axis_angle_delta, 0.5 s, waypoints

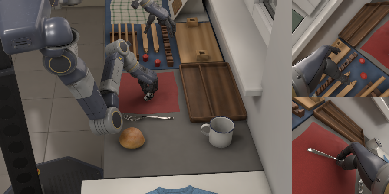R 428 -36 22, 0 0 -100, 92 -40 0, 0, tips 15 41 125, 24 51 126, 6 52 125, -10 41 61, -21 40 56. L 569 206 135, -1 0 -100, -86 52 0, 96, tips 15 12 123, 24 -105 124, 6 -106 125, -10 -40 67, -21 -39 60. Base. Camera -55 -1379 1155, 26 73 -63, 94 -34 0

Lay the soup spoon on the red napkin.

right position: 0.0 0.0 -0.4; rotation: -0.59 0.81 0.00 0.1; gripper: 0.1; thumb: 0.0 -0.4 0.0; index: 0.0 0.4 0.0; middle: 0.0 0.4 0.0; ring: 0.0 0.0 0.0; little: 0.0 0.0 0.0
left position: 0.0 0.0 0.0; rotation: 0.98 0.20 0.01 0.1; thumb: 0.0 0.0 0.0; index: 0.0 0.0 0.0; middle: 0.0 0.0 0.0; ring: 0.0 0.0 0.0; little: 0.1 0.0 0.0
base: 0.0 0.0 0.0
